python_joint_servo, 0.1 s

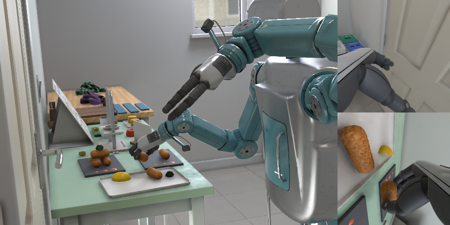R joints 15 28 -6 124 -7 -78 -22, 514 -388 65, 25 -71 -65, 94 34 -1, 26, tips 15 26 124, 21 67 126, 4 67 125. L joints -4 114 46 140 70 -91 155, 465 329 378, 73 -21 -65, -25 -97 3, 96, tips 15 12 123, 21 -106 124, 4 -106 125. Torso joints 248. Base. Camera 564 1204 537, -10 -98 -20, -99 11 -5
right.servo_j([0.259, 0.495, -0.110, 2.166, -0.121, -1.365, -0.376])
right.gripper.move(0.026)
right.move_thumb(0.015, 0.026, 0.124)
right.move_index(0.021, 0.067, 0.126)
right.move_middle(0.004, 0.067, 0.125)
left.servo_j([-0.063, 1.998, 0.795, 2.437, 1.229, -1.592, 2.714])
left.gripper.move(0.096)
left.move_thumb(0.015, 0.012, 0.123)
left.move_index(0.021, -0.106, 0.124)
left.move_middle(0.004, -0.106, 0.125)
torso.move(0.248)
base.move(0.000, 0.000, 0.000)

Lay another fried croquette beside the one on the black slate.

right.servo_j([0.193, 0.538, -0.009, 2.161, -0.095, -1.341, -0.352])
right.gripper.move(0.012)
right.move_thumb(0.016, 0.033, 0.123)
right.move_index(0.021, 0.063, 0.125)
right.move_middle(0.004, 0.065, 0.125)
